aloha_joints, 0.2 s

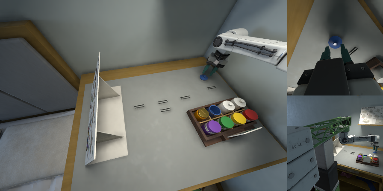R joints 56 85 -106 64 92 -73 49, 890 -346 69, 0 0 -100, -66 -75 0, 36. Torso joints 431. Base. Head -12 58. Camera 510 181 538, 52 -11 -85, -21 -98 0
[0.984, 1.475, -1.849, 1.108, 1.611, -1.278, 0.849, 0.38, 0.431, 0.000, 0.000, 0.000, -0.208, 1.012]

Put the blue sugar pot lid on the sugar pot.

[0.967, 1.446, -1.851, 1.065, 1.597, -1.265, 0.829, 0.38, 0.431, 0.000, 0.000, 0.000, -0.209, 1.012]
